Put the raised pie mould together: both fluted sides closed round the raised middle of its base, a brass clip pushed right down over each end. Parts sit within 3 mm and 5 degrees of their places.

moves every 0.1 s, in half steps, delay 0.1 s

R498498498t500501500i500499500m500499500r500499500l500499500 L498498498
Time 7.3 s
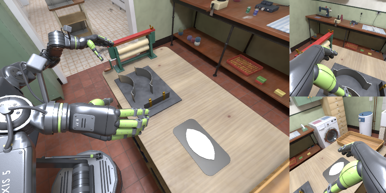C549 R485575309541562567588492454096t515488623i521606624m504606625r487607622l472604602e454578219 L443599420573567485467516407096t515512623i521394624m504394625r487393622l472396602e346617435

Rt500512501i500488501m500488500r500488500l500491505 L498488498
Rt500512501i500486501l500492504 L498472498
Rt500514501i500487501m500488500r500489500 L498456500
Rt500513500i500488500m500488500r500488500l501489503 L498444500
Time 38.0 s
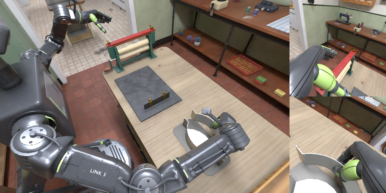C549 R566655337478594525569497572000t515542623i516554624m504552624r487547620l473552609e495613271 L439584462575567502489516402096t515512623i521394624m504394625r487393622l472396602e349608460

hold
R498496500
hold
Rt501525488i503483493r501499500
R494500499498496500500
R488508498496488501500
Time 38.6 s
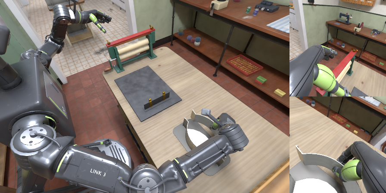C549 R566655337478594525569497572000t515542623i517554625m504552624r488547620l473552609e495613271 L439584462575567502489516402096t515512623i521394624m504394625r487393622l472396602e349608460

R482516496493480503500
R480520496493476505500
R481520494495480505500
R487520495498490502500i503482492
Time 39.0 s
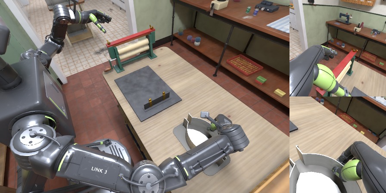C549 R562659336472595516557503582000t515542623i517554625m504552624r488547620l473552609e496613275 L439584462575567502489516402096t515512623i521394624m504394625r487393622l472396602e349608460

R491514494498496500500
R491506494
R493500494
R495498495
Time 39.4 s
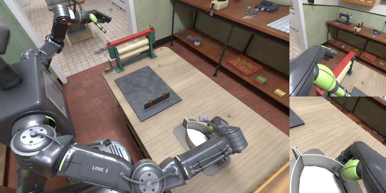C549 R561662335472595515555503583000t515541624i520554625m504552624r488547620l473552609e495614274 L439584462575567502489516402096t515512623i521394624m504394625r487393622l472396602e349608460

R495498497
hold
Ri500483492m500495498
hold
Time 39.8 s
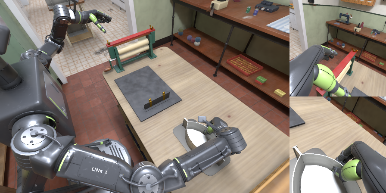C549 R560662335472595515555503583000t515542623i519554625m504552624r488547620l473552609e495615273 L439584462575567502489516402096t515512623i521394624m504394625r487393622l472396602e349608460

hold
Rt500513495i501491497m501497499r500499500
Rt501500500i501500500m501500500r500499500
Rt500498500i500502500m500502500r500502500l500502500
Rt500496500i499504500m500504500r500504500l500505500
Rt499493500i500507500m500508500r500512500l500513500
Rt499492500i501507499m500508500r500510500l500510500
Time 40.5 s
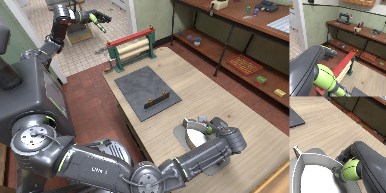C549 R560662335472595515555503583003t516538624i519558625m504555625r488549620l473555609e495615273 L439584462575567502489516402096t515512623i521394624m504394625r487393622l472396602e349608460

Ri502503500r500509501l500508500
Rr500506501
Rm500501501
R498498500t500500501r500503500
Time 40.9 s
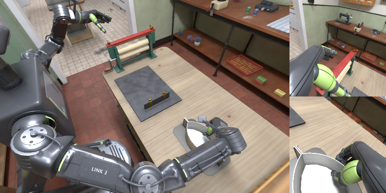C549 R560662335472595515555503583016t515531624i521563625m504562625r488561621l473565610e495615273 L439584462575567502489516402096t515512623i521394624m504394625r487393622l472396602e349608460

hold
hold
hold
R498480500t500490500i500510500m500510500r500510500l500509500
R498460500
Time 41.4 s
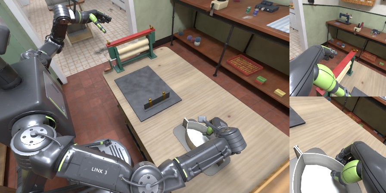C549 R560662335472595515555503583017t515531625i521563625m504563626r488563621l473566610e495614273 L439584462575567502489516402096t515512623i521394624m504394625r487393622l472396602e349608460

R498442500l500508500
R496434501
R485432513
R474436525
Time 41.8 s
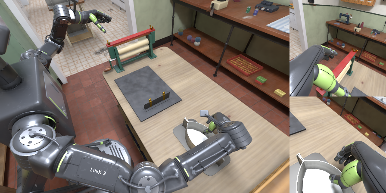C549 R559648336472595515555503583036t515522625i521572625m504572626r488573621l473575610e496610271 L439584462575567502489516402096t515512623i521394624m504394625r487393622l472396602e349608460

R469452532
R471472533e501492496
R481488521e500494498
hold
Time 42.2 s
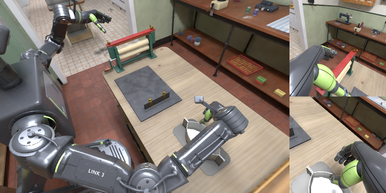C549 R554641342472595515555503583036t515521625i521572625m504573626r488573621l473575610e496608270 L439584462575567502489516402096t515512623i521394624m504394625r487393622l472396602e349608460

hold
hold
R498498500t500499500i500502501m500499499
Rt500492501i499510502m500490495r500495498l500498499
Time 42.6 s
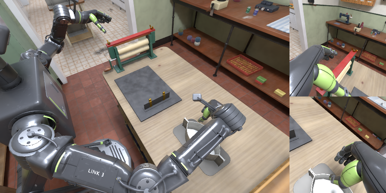C549 R554641342472595515555503583036t515521625i521572625m504572625r488573621l473575610e496608270 L439584462575567502489516402096t515512623i521394624m504394625r487393622l472396602e349608460

Rt500480501i497519501m501475477r501479487l502485496
Rt501475500i495527498m502475462r502468466l505469481
Rt501476497m502485462r502476456l506468464
Rt500484497i497513497m501495477r501489464l506481459
